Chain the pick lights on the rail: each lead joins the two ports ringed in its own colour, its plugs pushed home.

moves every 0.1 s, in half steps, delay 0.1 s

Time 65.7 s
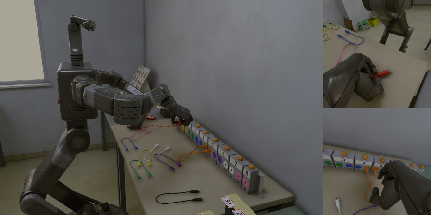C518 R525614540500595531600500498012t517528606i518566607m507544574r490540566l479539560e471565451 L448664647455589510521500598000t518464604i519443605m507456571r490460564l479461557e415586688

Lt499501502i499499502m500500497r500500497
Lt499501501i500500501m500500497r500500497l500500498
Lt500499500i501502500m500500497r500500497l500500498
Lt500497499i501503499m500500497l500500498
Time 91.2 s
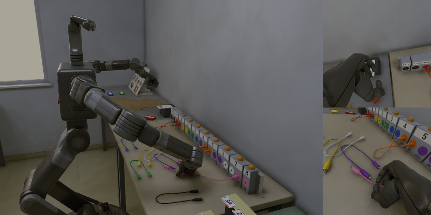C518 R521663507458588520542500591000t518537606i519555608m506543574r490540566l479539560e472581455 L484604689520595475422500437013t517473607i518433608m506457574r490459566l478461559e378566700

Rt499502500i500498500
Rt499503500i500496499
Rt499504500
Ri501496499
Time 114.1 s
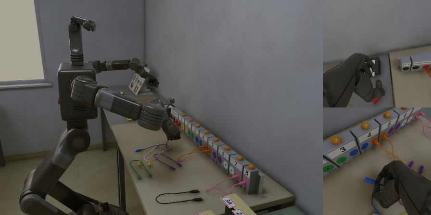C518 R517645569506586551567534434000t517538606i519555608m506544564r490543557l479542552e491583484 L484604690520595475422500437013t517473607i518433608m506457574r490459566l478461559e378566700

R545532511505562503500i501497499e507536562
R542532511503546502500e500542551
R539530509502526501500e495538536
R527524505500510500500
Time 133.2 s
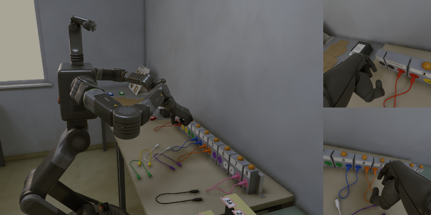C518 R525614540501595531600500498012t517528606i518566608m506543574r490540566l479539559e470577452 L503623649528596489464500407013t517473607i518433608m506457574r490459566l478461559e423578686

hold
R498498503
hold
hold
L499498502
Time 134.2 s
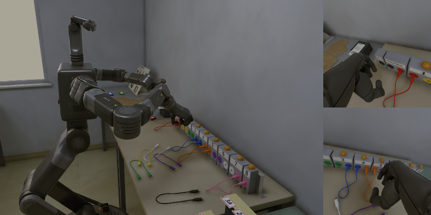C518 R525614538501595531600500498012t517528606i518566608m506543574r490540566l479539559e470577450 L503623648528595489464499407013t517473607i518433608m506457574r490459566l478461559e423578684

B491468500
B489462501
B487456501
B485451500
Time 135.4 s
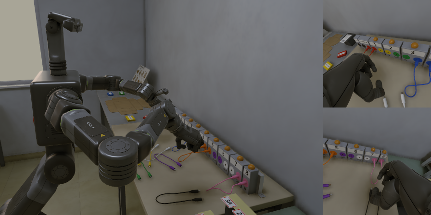C518 R528614470501595531600500498012t517528606i518566608m506543574r490540566l479539559e473577385 L505623579528595489465500406013t517473607i518433608m506457574r490459566l478461559e425578619

B480434500
B481435501
B482438501
B482440501
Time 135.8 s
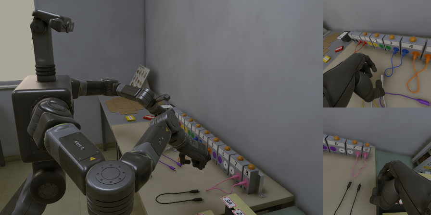C518 R529614440500595532600500498012t517528606i518566608m506543574r490540566l479539559e475577356 L507623550528596489465500406013t517473607i518433608m506457574r490459566l478461559e427578590

B484445500
B485450500
B487455500
B488460500
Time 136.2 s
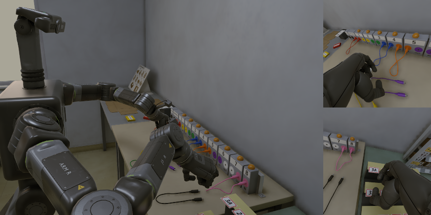C518 R531614416500595532600500498012t517528606i518566608m506543574r490540566l479539559e476577331 L508623526528596489465500406013t517473607i518433608m506457574r490459566l478461559e428578565

B490467500
B492474500
B494480500
B497488500
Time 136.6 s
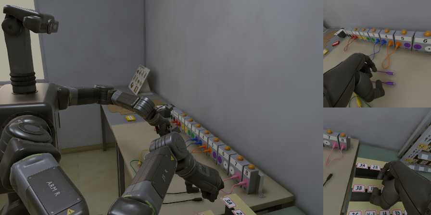C518 R531614403500595532600500499012t517528606i518566608m506543574r490540566l479539559e477578316 L508623512528596489465500406013t517473607i518433608m506457574r490459566l478461559e428578550

B499495500
hold
hold
hold
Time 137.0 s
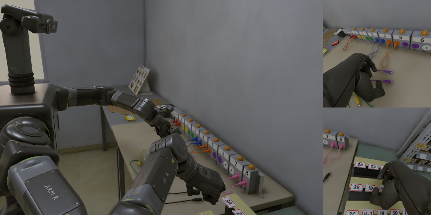C518 R531614401500595531600500499012t517528606i518566608m506543574r490540566l479539559e478578312 L508623511528596489465500406013t517473607i518433608m506457574r490459566l478461559e428578546

hold
L505506480500494500500
R497498501 L516518461500488500500
L530534434500482500500
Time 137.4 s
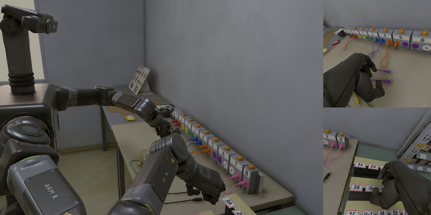C518 R531614401500595531600500499012t517528606i518566608m506543574r490540566l479539559e477577312 L509624508528595490467499406013t517473607i518433608m506457574r490459566l478461559e430578546

L539544416502476501500
L546554397502470501500e595538392
L551562388502466501500e593540372
L553568385502464501500e584542357
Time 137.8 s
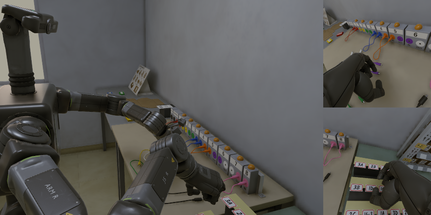C518 R531614401500595531600500498012t517528606i518566608m506543574r490540566l479539559e477578312 L517633492528596495483500401013t517473607i518433608m506457574r490459566l478461559e445585531

L549572387500464500500e568542347
L542570399500466500500
L535568418500470500500
L523558446500478500500
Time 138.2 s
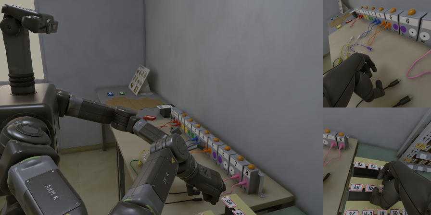C518 R531614401500595531600500498012t517528606i518566608m506543574r490540566l479539559e477577312 L527647471527596502507500400013t517473607i518433608m506457574r490459566l478461559e459593503

L512546472500486500500
L503526490
hold
hold
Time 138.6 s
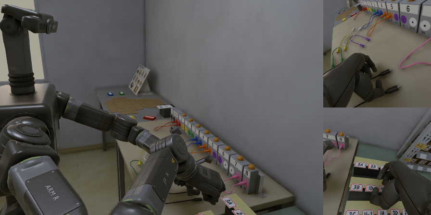C518 R531614401500595531600500499012t517528606i518566608m506543574r490540566l479539559e478578313 L530655465527596505515500401013t517473607i518433608m506457574r490459566l478461559e461597487

hold
hold
L500514512498502499500t500497500i500502500
L502528520499504497500t500497499i500503499
L500538523t500498500i500502500
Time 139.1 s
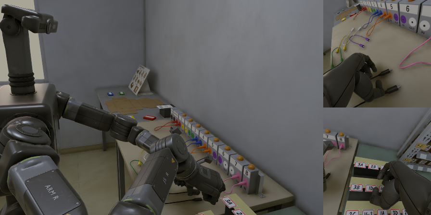C518 R531614401500595532600500499012t517528606i518566608m506543574r490540566l479539559e478578313 L530656466527596504515500401012t517472607i518434608m506457574r490459566l478461559e461597487

L500534516500504500500i500501500
L498526511t500497499i500504499m500500498r500500499l501500499
L499518506t500499500i500501500m500500501r500501500l501500500
L497508501t500498499i500503499m500499500
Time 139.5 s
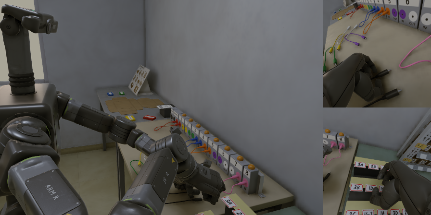C518 R531614401500595531600500499012t517528606i518566608m506543574r490540566l479539559e478578312 L531663469527596504513500401008t517469606i518436607m506457573r490459566l479461559e459600488

L497504501t501496499i501505498m500500498r500500497l500500498
Lt501494498i501507497m500500497
Lt500494498i501506498m500500497r500500497l501500497
Lt500497500i500502500m500500497r500500497l501499498
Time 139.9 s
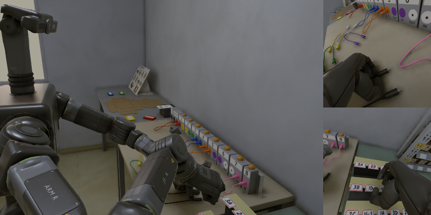C518 R531614401500595532600500499012t517528606i518566608m506543574r490540566l479539559e478578313 L531664469528596503512500401001t518465604i519442605m506457571r490460563l479461557e459600488

Lt500499501i500501501m500500497l501499498
Li500501501m500500497r500500497l500500498
Lt500497499i501504499m500500497l500500498
Lt500496498m500500497r500499497l500500498
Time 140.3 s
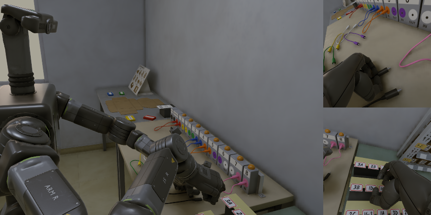C518 R531614401500595531600500499012t517528606i518566608m506543574r490540566l479539559e478578313 L531664469528596504512500401000t518462604i519444605m506457567r490460560l479460554e459600488

Lt500494498i501506498m500500497l500499498
L497494501t500494498m500499498
L497480501r499499499l500499499
L497458501t500495498i500505498m500499499r499499499l500499499e510478515
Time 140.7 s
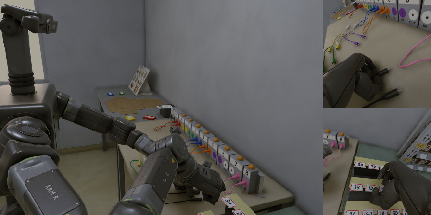C518 R531614401500595531600500499012t517528606i518566608m506543574r490540566l479539559e478578313 L531664469527596504512500401000t518461604i519445606m506456564r490459557l479459552e459600488

R497496501 L500432500t500497500i500503500m500499499
L503410499498498499500t500498500i500502500r500499499
L508390495494498499500e521436520
L513378494491496499500t501497499i501503499m500500501r500499500e526416515
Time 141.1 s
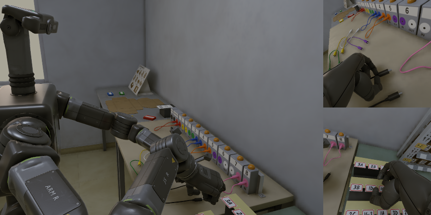C518 R531614401500595531600500499012t517528606i518566608m506543574r490540566l479539559e478578312 L531653469528596503513500401000t517462605i519445607m506455563r490458556l478458551e461595491

L517372491488496500500i501504498e524404510
L516374489486494501500e522402502
L518374490484494500500e517394499
L517376491483492501500i500503499e512396491
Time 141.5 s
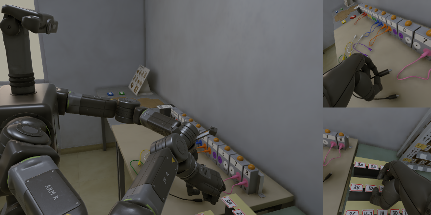C518 R531614401500595531600500499012t517528606i518566608m506543574r490540566l479539559e478577312 L534629467528596497516492402000t518462606i519445607m506455563r490457556l478458551e465578494

L517374491483494501500e505402487
L517374491481494500500e502404480
L517372491482492499500e496414476
L511378493482492499500e492420474
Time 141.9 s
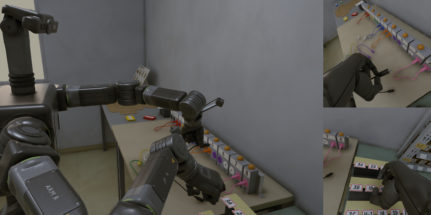C518 R531614401500595531600500499012t517528606i518566608m506543574r490540566l479539559e478578312 L538606465528595487520481404000t518462606i519445608m506455564r490457556l478458551e467559493

L503392499482494499500e490428485
L492412509485494498500e487436502
L483438518489494498500e483454520
L478466517491496499500
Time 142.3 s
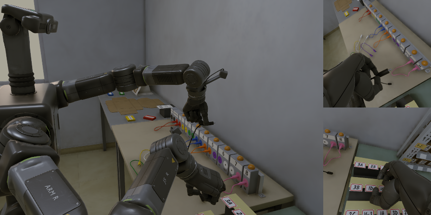C518 R531614401500595532600500499012t517528606i518566608m506543574r490540566l479539559e478577312 L540584464530593478524470408000t518462606i519445608m506455564r490457556l478458551e465544490

L484484511
hold
L497498501
hold
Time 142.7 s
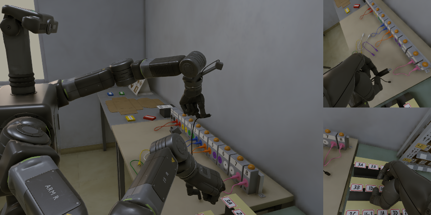C518 R531614401500595531600500499012t517528606i518566608m506543574r490540566l479539559e478578312 L537580466531592475526466409000t518462606i519445608m506455564r490457556l478458551e463541494

hold
hold
L495498504
L495498504
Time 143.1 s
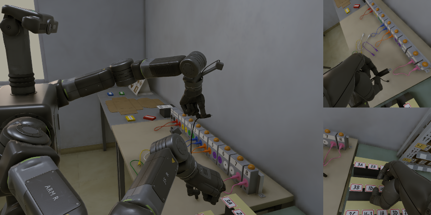C518 R531614401500595531600500498012t517528606i518566608m506543574r490540566l479539559e478578312 L537580466530592475526467409000t518462606i519445608m506455564r490457556l478458551e463541494

hold
L496498502
hold
hold
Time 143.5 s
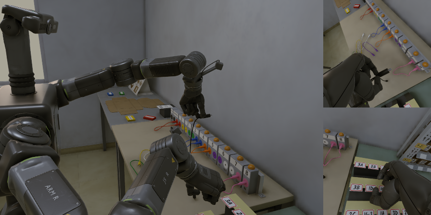C518 R531614401500595531600500499012t517528606i518566608m506543574r490540566l479539559e478578312 L537580466530592475526467409000t518462606i519445608m506455564r490457556l478458551e463541495

hold
hold
hold
hold
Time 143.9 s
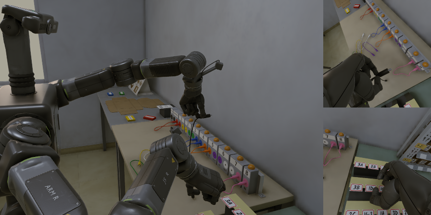C518 R531614401500595531600500499012t517528606i518566608m506543574r490540566l479539559e478578312 L537580466530592475526467409000t518462606i519445608m506455564r490457556l478458551e463541495

B502503500
B506511500
B511521500
B516531500
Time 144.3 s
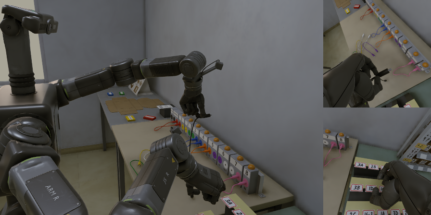C518 R532614402500595532600500498012t517528606i518566608m506543574r490540566l479539559e478578315 L537580467531592475526467409000t518462606i519445608m506455564r490457556l478458551e463541497

B520539500
B524547500
B528553499
B530557499
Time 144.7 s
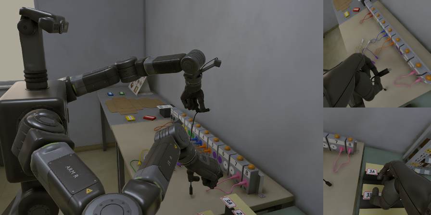C518 R534614421500595531600500499012t517528606i518566608m506543574r490540566l479539559e481578332 L540580486531592475526467409000t518462606i519445608m506455564r490457556l478458551e465541515

B531560499
B531560500
B532560500
B530557500
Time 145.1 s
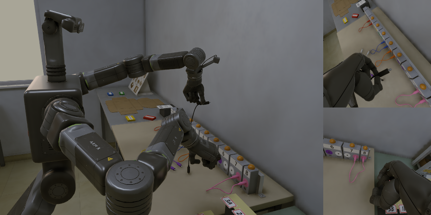C518 R538614448500595531600500498012t517528606i518566608m506543574r490540566l479539559e484578360 L544580513530592475526467409000t518462606i519445608m506455564r490457556l478458551e470541542

B528553499
B525548499
B521540500
B517533500
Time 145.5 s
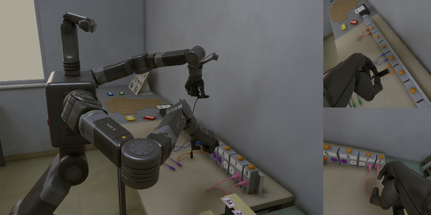C518 R542614474500595531600500498012t517528606i518566608m506543574r490540566l479539559e488578385 L548580539530592475526466409000t518462606i519445608m506455564r490457556l478458551e474541567

B512524500
B507514500
hold
hold
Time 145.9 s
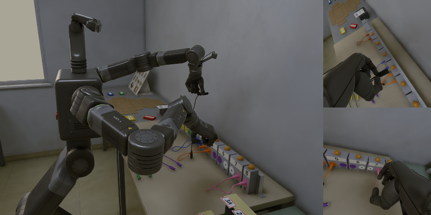C518 R544614486500595531600500498012t517528606i518566608m506543574r490540566l479539559e489577397 L550580552530592474526466409000t518462606i519445608m506455564r490457556l478458551e476541580

hold
hold
L499500509500500500500
hold
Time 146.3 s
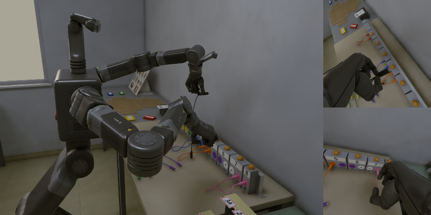C518 R544614485501595532600500498012t517528606i518566608m506543574r490540566l479539559e489578397 L550580550530592475526467409000t518462606i519445608m506455564r490457556l478458551e476541579

L497498505
hold
hold
L485494510498498499500
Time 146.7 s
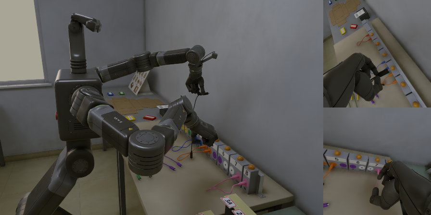C518 R544614486501595531600500498012t517528606i518566608m506543574r490540566l479539559e490578397 L550580551530592475526467409000t518462606i519445608m506455564r490457556l478458551e476541580

L469492524496498500500e485490545
L448492544494496499500e469474575
L429496556491498499500e453464593
L408500568493498500500t500496498i501504498e436458606
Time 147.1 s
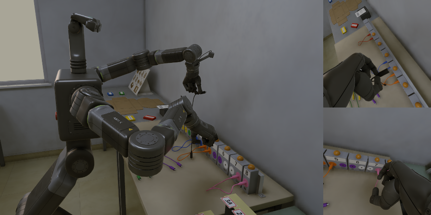C518 R544614485500595532600500498012t517528606i518566608m506543574r490540566l479539559e490578397 L545579554531591474527465410000t518462606i519445608m506455564r490457556l478458551e473539588

L394504576t500495498e423462610
L387504579i501505497e413462602
L384506580499498502500t501494497i501506497e407472596
L386508581t501495498i501505498l500500501e406488591
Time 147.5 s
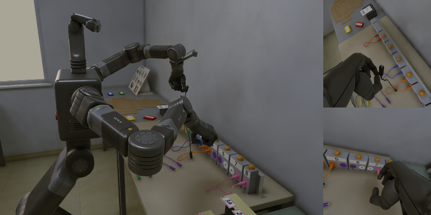C518 R544614486501595532600500498012t517528606i518566608m506543574r490540566l479539559e490578397 L527580568532590471527462412000t518459605i519447606m506455564r490457556l478458551e458531609

L388510582i501505498e403504589
L408510568t501493497i501506497
L447504538t501492496
L483500513i501507496l501500500
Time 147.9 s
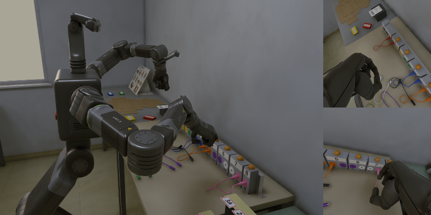C518 R544614486501595532600500498012t517528606i518566608m506543574r490540566l479539559e490577397 L506582583532590471528462412000t518459605i520448606m506455564r490457557l478458552e440531625

L500498500m500500499l500500499
Lt500495497i500505498m500499498r500499498l500499498
Lt500500499i499500500
Lm500501501r500500501l501501501
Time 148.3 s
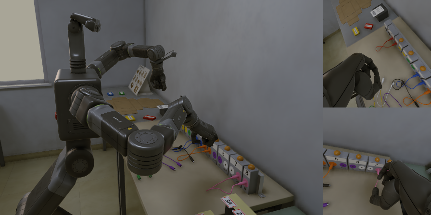C518 R544614485500595531600500498012t517528606i518566608m506543574r490540566l479539559e490577397 L504583584532590471528462412000t518459605i520448607m506455563r490457556l478458551e438531627

Lm500502504r500501503l501502503
L497514501t500499500m500501504r500502504l501502503
L497536501m500500504l501501502
L497566501r500501502l500500502
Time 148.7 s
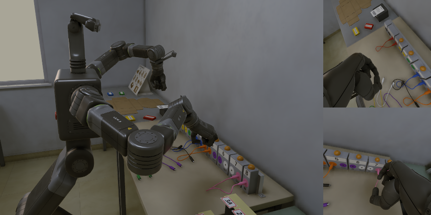C518 R544614486501595531600500498012t517528606i518566608m506543574r490540566l479539559e490577397 L504583584532590471528462412000t518460605i519447607m506456565r490458558l478459553e438531627

L499592502l500500501
L499614502m500500501
L499630502t500498500i500502500e518552509
L497638501e524558503
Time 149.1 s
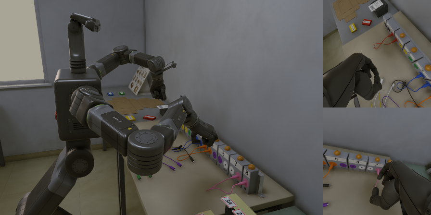C518 R544614486501595531600500498012t517528606i518566608m506543574r490540566l479539559e490577397 L504600584531590471528462412000t517460606i519447607m506456567r490459560l478460554e441539629

L497640501e525564501
L497640501e527568498
L497638501e523574497
L497630501t501498499e518592497
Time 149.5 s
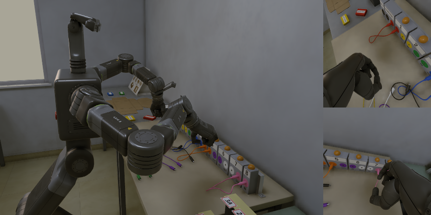C518 R544614486501595531600500498012t517528606i518566608m506543574r490540566l479539559e490578397 L504627584531590471528462412000t517459606i519447608m506456568r490459560l478460554e446551629

L497614501e508600498
L497594501e501588498
L497564501e500558496
L497538501e499532497
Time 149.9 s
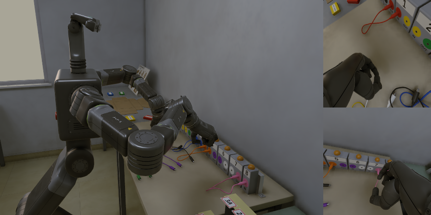C518 R544614486500595531600500498012t517528606i518566608m506543574r490540566l479539559e490577397 L504651584531591471528462412000t518459606i519447608m506456568r490459560l478460554e448569628

Lt500498499
hold
hold
hold
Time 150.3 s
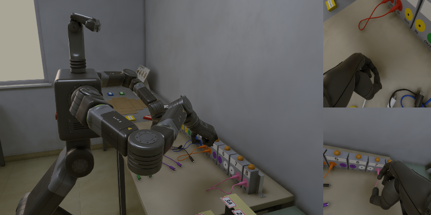C518 R544614486501595531600500498012t517528606i518566608m506543574r490540566l479539559e490577397 L504656584531590471528462412000t517459606i519447608m506456568r490459560l478460554e448573628

hold
L500498500
L501498498
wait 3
Ll501500501
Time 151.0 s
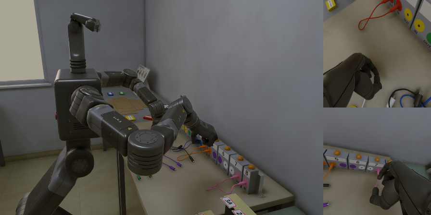C518 R544614486501595531600500498012t517528606i518566608m506543574r490540566l479539559e490577397 L504656584531590471528462412000t517459606i519447608m506456568r490459560l478460554e448573628

Lt500504501i499496500m500500502r500500502l501500502
Lt500511501i499488500m500500505r500501505l501501504
Lt500515501i498485499m500500505r500501505l500501504
Lt500512501i499488500m500501504r500501503
Lm500500502
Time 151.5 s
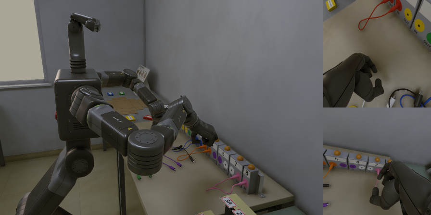C518 R544614486501595531600500498012t517528606i518566608m506543574r490540566l479539559e490577397 L504656584531590471528462412011t517471607i517434607m506456573r490460565l479461559e448573628

Lt500502499r500500501
hold
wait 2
L497492501
L497480501
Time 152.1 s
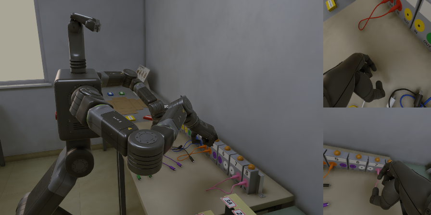C518 R544614486501595531600500498012t517528606i518566608m506543574r490540566l479539559e490577397 L504656584531590471528462412017t517475606i517431608m506456574r490460566l479461559e448573628

L497466501
L499454502
L497456501
L497470501
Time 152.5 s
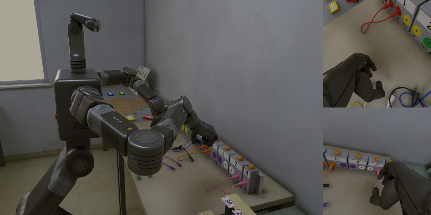C518 R544614486501595531600500498012t517528606i518566608m506543574r490540566l479539559e490577397 L504649584532590471528462412017t517475606i517431608m506456574r490460566l479461559e447570629

hold
hold
hold
hold
L500490496503510499500t500499500i500501500
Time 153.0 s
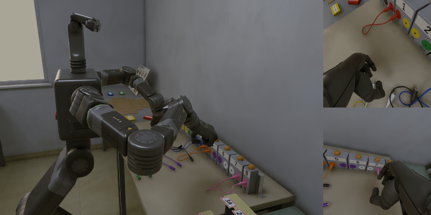C518 R544614486501595531600500498012t517528606i518566608m506543574r490540566l479539559e490577397 L504647584532590471528462412017t517475606i517431608m506456574r490460566l479461559e447569629

L506480490507522497500
L517472475511538493500t500496499i500504499m500500499r500500498l500500499
L526474460515548490500t500499500i500501500m499500500r500499500l501500500e529476478
L539478439516558489500t500496499i500504499m500500499r500500499l500500499
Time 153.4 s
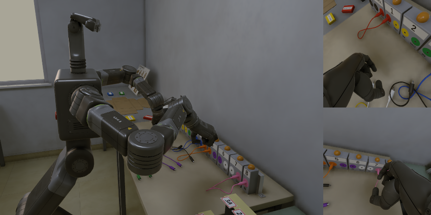C518 R544614486501595531600500498012t517528606i518566608m506543574r490540566l479539559e490577397 L506643581529591470512466407013t517473606i517433607m506456574r490460565l478461559e448567628

L549484427517564487500t500500501i500501500m500500501r500500501l500500501
L555492416515568483500t500499499i500503499m501500500
L556500415514568480500t500501500i500499500m500500501e543500456
L557510413511566478500t500501500e540504456
